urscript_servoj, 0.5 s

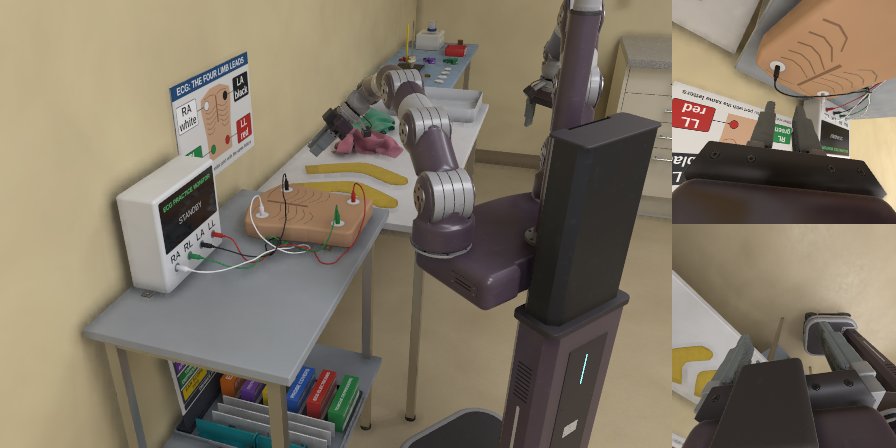R joints 43 9 11 106 0 46 37, 339 -452 210, 9 -9 -99, -98 -16 -8, 94. L joints -20 52 10 51 132 -72 -74, 637 148 181, 28 65 -70, -92 38 -1, 26. Torso joints 697. Base. Camera -763 977 805, 74 -48 -47, -54 -84 -1
servoj([0.7582, 0.1598, 0.1912, 1.8466, 0.0000, 0.8115, 0.6536]) # right
rq_move(0) # right
servoj([-0.3468, 0.9071, 0.1756, 0.8823, 2.2998, -1.2542, -1.2998]) # left
rq_move(184) # left
set_torso([0.697])
set_base([0.000, 0.000, 0.0000])

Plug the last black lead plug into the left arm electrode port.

servoj([0.7573, 0.1614, 0.1913, 1.8452, 0.0000, 0.8109, 0.6543]) # right
servoj([-0.3586, 0.7530, 0.1942, 0.9974, 2.3133, -1.2854, -1.3104]) # left
set_base([0.000, 0.000, -0.0001])
